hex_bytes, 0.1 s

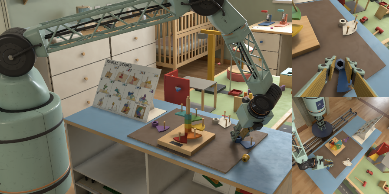R 397 798 1479, -15 80 58, 97 0 25, 31. Camera 839, -2 37 93, 100 4 0

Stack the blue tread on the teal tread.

87F7AD7907A67F8879FE5
